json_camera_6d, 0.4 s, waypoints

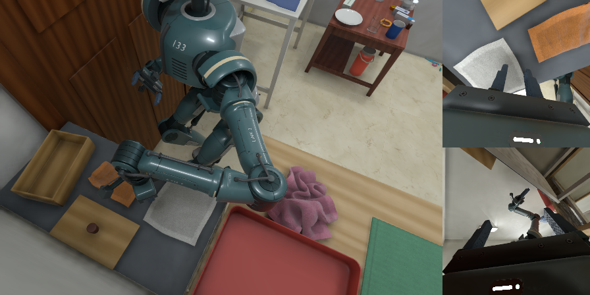R -309 -226 1033, 6 69 -72, 58 56 59, 110. L -210 127 725, -5 51 86, -43 -79 44, 35. Base. Camera 1567, 5 -50 -86
{"right": {"position": [-0.309, -0.226, 1.033], "rotation": [-0.810, 0.453, 0.372, 0.584, 0.561, 0.587], "gripper": 0.110}, "left": {"position": [-0.210, 0.127, 0.725], "rotation": [-0.903, 0.342, -0.258, -0.425, -0.791, 0.439], "gripper": 0.035}, "base": [0.000, 0.000, 0.000]}

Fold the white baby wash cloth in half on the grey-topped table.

{"right": {"position": [-0.309, -0.226, 1.032], "rotation": [-0.810, 0.453, 0.373, 0.584, 0.561, 0.587], "gripper": 0.110}, "left": {"position": [-0.108, 0.161, 0.719], "rotation": [-0.617, 0.662, -0.425, -0.786, -0.550, 0.283], "gripper": 0.035}, "base": [0.000, 0.000, 0.000]}
